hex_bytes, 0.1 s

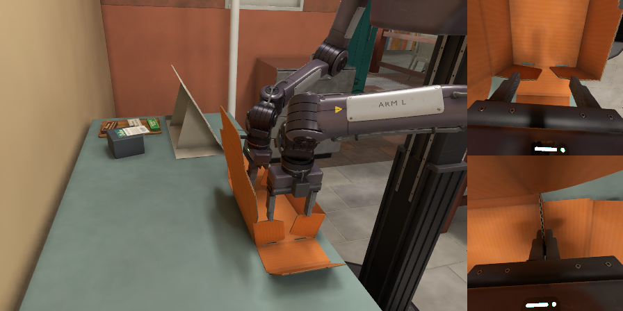R 70 495 813, -11 99 -2, -24 0 97, 3. L 147 441 590, 1 100 6, 98 -2 21, 83. Base. Camera 1314, 2 45 89, 100 -4 0

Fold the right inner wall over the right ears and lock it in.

7FE80177E800800800CD98067FD81480080080044E7FE802803
